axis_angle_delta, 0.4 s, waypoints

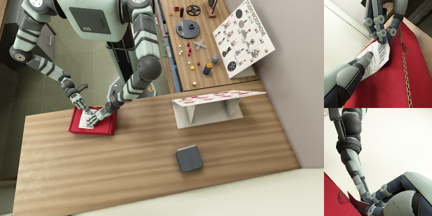R 430 -76 891, 61 62 -50, 35 35 87, 0, tips 12 33 104, 19 42 105, 5 42 103, -8 37 47. L 459 12 853, 11 -15 -98, -54 82 -19, 23, tips 47 -87 63, 23 -120 82, 3 -126 89, -14 -120 85. Base. Camera 709 370 1754, -36 -3 -93, -11 99 2

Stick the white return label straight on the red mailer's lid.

right position: 0.0 -0.2 -0.1; rotation: -0.34 0.05 0.94 1.4; thumb: 0.0 0.7 -0.3; index: -0.1 -0.5 -0.2; middle: 0.0 -0.2 -0.1; ring: 0.0 0.0 0.0
left position: 0.0 0.0 -0.1; rotation: 0.75 0.65 -0.11 0.3; gripper: 2.2; thumb: 0.0 0.0 0.0; index: 0.0 0.0 0.0; middle: 0.1 0.2 0.2; ring: 0.0 -0.2 -0.3
base: 0.0 0.0 0.0
